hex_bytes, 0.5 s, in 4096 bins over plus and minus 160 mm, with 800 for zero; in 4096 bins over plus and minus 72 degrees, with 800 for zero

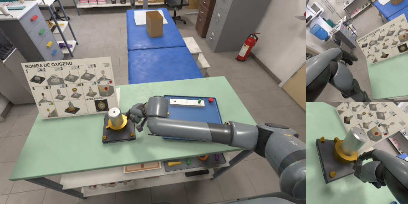R -70 596 370, 0 100 0, -72 0 69, 0, tips 36 77 95, 29 110 121, 6 40 65, -13 38 59. L -460 223 171, 0 100 -1, 43 -1 -90, 96, tips 17 13 122, 29 -106 123, 6 -107 125, -18 -107 121. Base. Head -8 50. Camera 679, 0 77 64, 100 0 0

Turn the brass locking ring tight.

7709A78ED7F780674CFFF800800800800800800800800800800800800800800800800800800000800800800800800800800800800800800800800800800800800
